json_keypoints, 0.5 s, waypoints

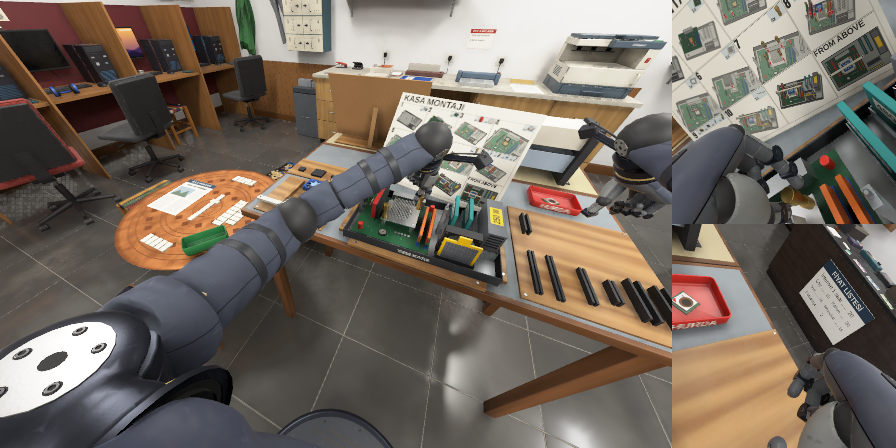R 747 -343 921, 0 1 -100, 56 -83 0, 25, tips 17 19 106, 16 75 108, 6 44 74, -10 40 66, -21 39 60. L 699 45 889, 1 1 -100, -100 -2 -1, 0, tips 3 -37 124, 27 -56 126, 6 -45 71, -10 -40 63, -21 -39 57. Base. Camera 125 36 1261, 66 32 -68, 44 -90 0
{"right": {"points": [747.3, -343.4, 1041.0, 734.5, -324.2, 921.1, 759.8, -361.4, 920.9], "thumb": [16.7, 19.1, 106.4], "index": [16.3, 74.6, 107.8], "middle": [6.2, 43.6, 74.3], "ring": [-10.1, 40.3, 65.9], "little": [-21.4, 38.8, 59.6]}, "left": {"points": [696.8, 43.7, 1008.9, 688.5, 44.9, 888.8, 708.5, 45.2, 889.1], "thumb": [3.2, -37.0, 124.5], "index": [27.3, -55.8, 125.8], "middle": [6.5, -44.6, 70.7], "ring": [-10.0, -40.4, 63.2], "little": [-21.1, -39.0, 57.1]}, "base": [0.0, 0.0, 0.000]}

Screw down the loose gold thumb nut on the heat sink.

{"right": {"points": [747.3, -343.3, 1041.0, 734.4, -323.9, 921.1, 760.1, -361.3, 920.9], "thumb": [16.8, 19.0, 106.4], "index": [16.2, 75.1, 107.8], "middle": [6.2, 43.6, 73.9], "ring": [-10.2, 40.6, 65.3], "little": [-21.1, 38.8, 59.7]}, "left": {"points": [696.8, 43.7, 1008.8, 684.2, 44.8, 888.6, 712.9, 45.3, 889.0], "thumb": [15.9, -30.8, 124.2], "index": [15.4, -62.0, 125.9], "ring": [-10.0, -40.4, 63.4], "little": [-20.7, -39.0, 57.1]}, "base": [0.1, 0.0, 0.001]}
